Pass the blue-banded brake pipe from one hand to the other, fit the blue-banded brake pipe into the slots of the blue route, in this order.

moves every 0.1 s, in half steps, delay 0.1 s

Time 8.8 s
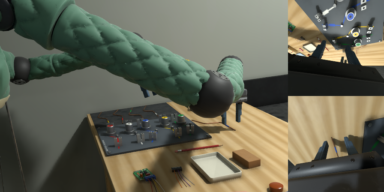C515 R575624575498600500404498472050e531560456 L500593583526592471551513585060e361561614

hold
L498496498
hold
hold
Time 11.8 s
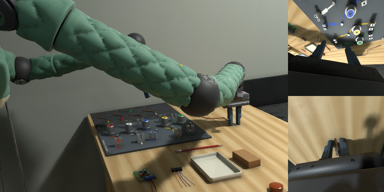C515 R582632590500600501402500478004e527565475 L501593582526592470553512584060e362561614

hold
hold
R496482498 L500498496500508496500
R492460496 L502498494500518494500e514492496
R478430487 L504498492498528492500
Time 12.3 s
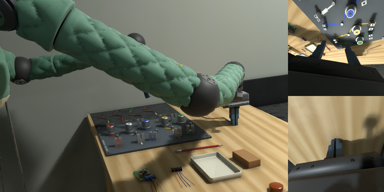C515 R582630590500600500402500478003e528565474 L501593582526592469557511582060e362561614

R459412477 L506494490498534490500
R435418462 L506496488498536488500
R417432456 L506496488496536488500
R405450452500502502500 L506498488494536490500
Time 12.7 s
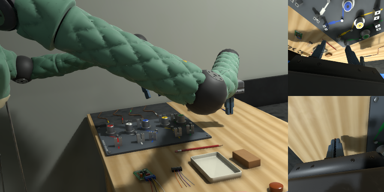C515 R572616585501600501402501478003e531561462 L503593580525589462575507566060e364560613

R405456452 L506500490494536490500
R403464448 L508500492494536490500
R401466448 L506498490494536490500
R399472448 L506496488494534490500
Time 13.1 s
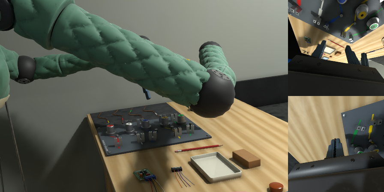C515 R553608575501600501402501479003e531558448 L505594578519586452590504544060e369560610

R399476448498502502500 L504498490492534492500
R395482446 L504498492492530494500
R397486448 L502498492496522496500
R395490448 L498498496498512498500
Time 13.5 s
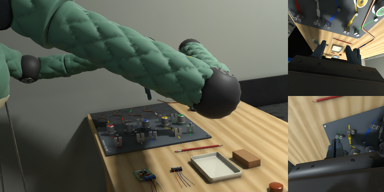C515 R532604564500600500402500480003e531555437 L507594577512582444598501522060e373559607

R399490448500502502500
R413492454
R435494466
R462496481
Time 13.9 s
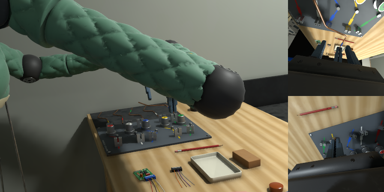C515 R514602555500600500402500481003e531552429 L506594576511582444598500519060e374559607

R486496494500500500500
hold
hold
R496496498
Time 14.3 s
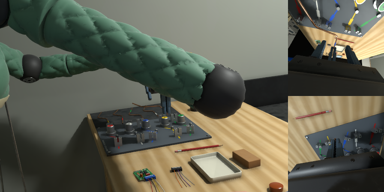C515 R511602554500600500402500481003e531552429 L507594576511582444598500519060e374559607

hold
R494496498 L496494498
R494496500 L496494498
R494496500
